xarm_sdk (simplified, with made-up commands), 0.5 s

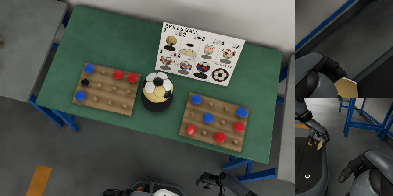R 233 -264 402, -36 21 -91, 50 86 0, 16, tips 16 24 124, 26 69 125, 6 44 75, -13 40 67. L 184 61 285, -1 1 -100, -100 4 1, 34, tips 17 -22 123, 26 -72 124, 6 -73 124, -13 -40 67. Base. Camera 103 66 2334, 32 5 -95, 14 -99 0
right.set_servo_cartesian([232.9, -263.9, 402.2, -180.0, -24.6, 149.9])
right.set_gripper_position(143)
right.move_thumb(16.5, 23.8, 123.8)
right.move_index(25.5, 69.1, 125.1)
right.move_middle(5.6, 43.9, 75.4)
right.move_ring(-13.1, 40.0, 66.9)
left.set_servo_cartesian([183.6, 60.5, 284.9, 179.5, 0.5, -92.0])
left.set_gripper_position(302)
left.move_thumb(16.9, -21.7, 123.2)
left.move_index(25.8, -72.0, 124.4)
left.move_middle(5.6, -72.6, 124.3)
left.move_ring(-13.1, -40.3, 67.2)
base.move(0.0, 0.0, 0.0)

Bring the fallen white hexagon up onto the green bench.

right.set_gripper_position(146)
right.move_thumb(16.6, 23.6, 123.9)
right.move_index(25.6, 69.0, 125.1)
right.move_middle(5.6, 43.9, 74.8)
right.move_ring(-13.1, 40.1, 66.6)
left.set_servo_cartesian([178.4, 60.0, 278.5, 179.5, 0.5, -92.0])
left.set_gripper_position(299)
left.move_thumb(16.7, -22.2, 123.0)
left.move_index(26.0, -72.5, 124.4)
left.move_middle(5.6, -72.3, 123.9)
left.move_ring(-13.1, -40.3, 66.7)
